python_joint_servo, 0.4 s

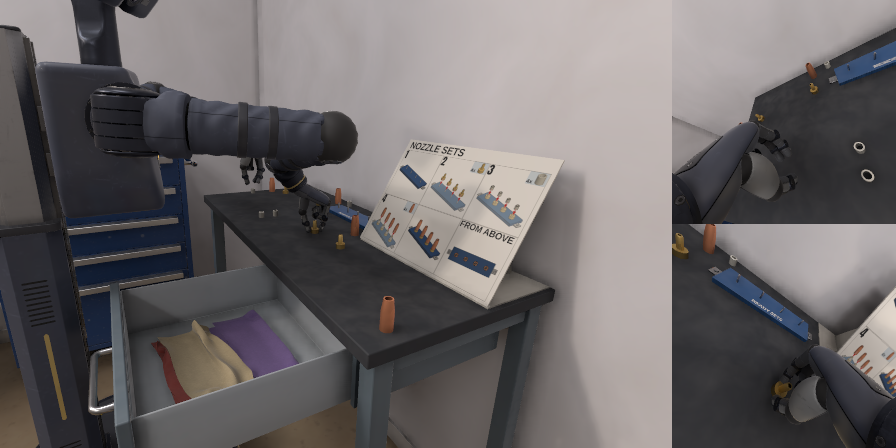R joints 87 23 -105 110 45 -84 105, 516 -41 816, 0 0 -100, 98 -18 0, 8, tips 15 30 124, 15 63 125, 7 43 65, -10 41 57, -22 41 52. L joints 111 66 -117 136 54 -81 97, 451 269 902, 0 0 -100, -93 -38 0, 24, tips 15 -27 124, 23 -66 125, 6 -66 125, -10 -40 66, -21 -39 60. Torso joints 609. Base. Camera 4 -938 1147, 52 80 -30, 84 -54 3
right.servo_j([1.524, 0.403, -1.834, 1.917, 0.790, -1.460, 1.837])
right.gripper.move(0.008)
right.move_thumb(0.015, 0.030, 0.124)
right.move_index(0.015, 0.063, 0.125)
right.move_middle(0.007, 0.043, 0.065)
right.move_ring(-0.010, 0.041, 0.057)
right.move_little(-0.022, 0.041, 0.052)
left.servo_j([1.939, 1.144, -2.034, 2.367, 0.934, -1.418, 1.693])
left.gripper.move(0.024)
left.move_thumb(0.015, -0.027, 0.124)
left.move_index(0.023, -0.066, 0.125)
left.move_middle(0.006, -0.066, 0.125)
left.move_ring(-0.010, -0.040, 0.066)
left.move_little(-0.021, -0.039, 0.060)
torso.move(0.609)
base.move(0.000, 0.000, 0.000)

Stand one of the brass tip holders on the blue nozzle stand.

right.servo_j([1.537, 0.407, -1.820, 1.924, 0.808, -1.469, 1.828])
right.gripper.move(0.000)
right.move_thumb(0.016, 0.043, 0.121)
right.move_index(0.017, 0.049, 0.121)
right.move_middle(0.007, 0.044, 0.063)
right.move_ring(-0.011, 0.042, 0.056)
right.move_little(-0.021, 0.041, 0.051)
left.servo_j([1.938, 1.135, -2.029, 2.350, 0.940, -1.405, 1.676])
left.gripper.move(0.036)
left.move_thumb(0.015, -0.021, 0.124)
left.move_index(0.023, -0.072, 0.125)
left.move_middle(0.006, -0.072, 0.125)
left.move_ring(-0.010, -0.041, 0.066)
